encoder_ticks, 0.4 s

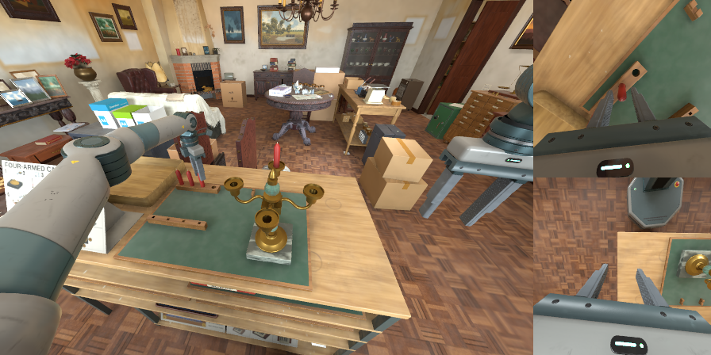R joints 133 70 -107 126 115 -101 70, 418 -376 1147, 0 0 -100, 24 97 0, 66. L joints 92 26 -101 41 -81 85 -30, 808 347 943, 0 0 -100, -70 -71 0, 42. Torso joints 706. Base. Camera 143 3 1445, 80 3 -60, 4 -100 0
3558,2845,831,3483,3356,903,2845,66,3097,2345,900,2514,1125,3010,1705,42,706,0,0,2048

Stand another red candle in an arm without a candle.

3558,2845,831,3483,3356,903,2846,66,3088,2345,900,2511,1123,3002,1703,42,706,0,0,2048
